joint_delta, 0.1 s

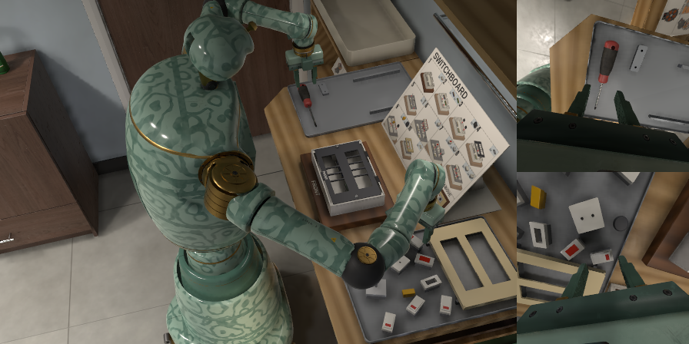R joints 81 48 -79 96 110 -106 -129, 525 -262 71, 1 0 -100, -49 87 0, 55. L joints 76 78 -72 120 116 -106 -15, 408 369 110, 0 0 -100, 100 -2 0, 44. Torso joints 268. Base. Camera 85 -1005 1242, 6 67 -74, 97 -21 -11

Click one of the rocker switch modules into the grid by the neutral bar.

R496499500498495504497500 L500499500499500500500500 B500500500
